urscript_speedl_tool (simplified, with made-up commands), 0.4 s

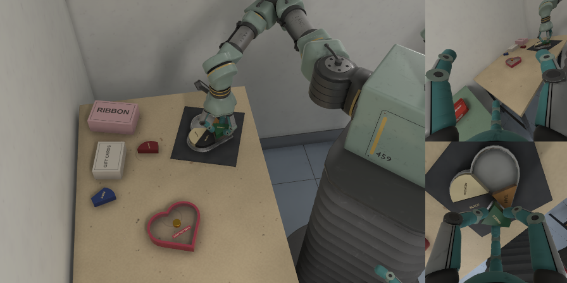R 8 1084 943, 0 100 0, 97 0 26, 31, tips 0 -24 145, 20 11 145, -21 11 145. L 260 854 303, -84 7 54, 53 -12 84, 142, tips 0 82 147, 71 -41 147, -71 -41 147. Base. Camera 1139, -1 77 63, 100 1 0

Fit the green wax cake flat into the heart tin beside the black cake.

right: speedl(in_tool([0.004, -0.003, 0.023, -0.01, -0.01, 0.00]), a=5)
right: rq_move(226)
right: set_thumb([0.000, 0.000, 0.000])
right: set_index([0.000, 0.000, 0.000])
right: set_middle([0.000, 0.000, 0.000])
left: speedl(in_tool([0.000, 0.000, 0.000, 0.00, 0.00, 0.00]), a=5)
left: rq_move(0)
left: set_thumb([0.000, 0.000, 0.000])
left: set_index([0.000, 0.000, 0.000])
left: set_middle([0.000, 0.000, 0.000])
set_base([0.000, 0.000, 0.000])
